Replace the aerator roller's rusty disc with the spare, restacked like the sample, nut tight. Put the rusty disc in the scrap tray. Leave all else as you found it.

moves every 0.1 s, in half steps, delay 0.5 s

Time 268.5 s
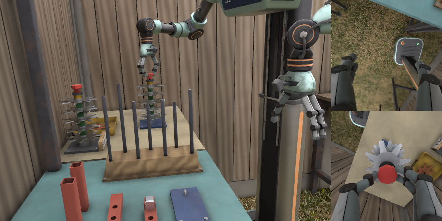C515 R476539579501600500416501446034t500474645i512525646m488525646e539485627 L583560415500600500465500594126t500575645i512426647m488426647e647460392

R498498501501610502500
R498498501500610500500
R498498501500606500500
R500498503500608500500
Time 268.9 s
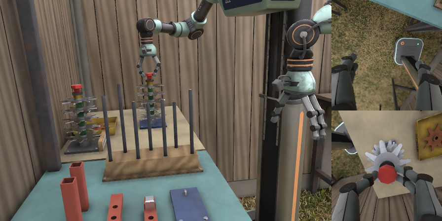C515 R476539579501600500401501511034t500474645i512525646m488525646e539485627 L583560414500600500465500594126t500575645i512426647m488426647e647460392

R500498503500608500500
R500498503500608500500
R501498502501606502500
R501498502501602502500
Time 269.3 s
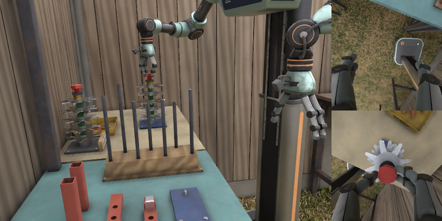C515 R476539579500600500438500578034t500474645i512525646m488525646e539485627 L583560414500600500465500594126t500575645i512426647m488426647e647460392

R501498502500564500500
R501498502500524500500
hold
hold
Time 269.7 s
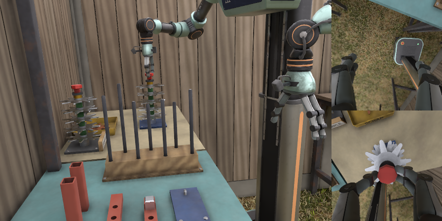C515 R476539579500600500521500598034t500474645i512525646m488525646e539485627 L583560414500600500465500594126t500575645i512426647m488426647e647460392

R501498502500498500500t500522492i500484496m500483495
Rt500508498i500495499m500494499
Rt500499500i500501500m500501500
R501498502500498500500t500498500i500502500m500502500
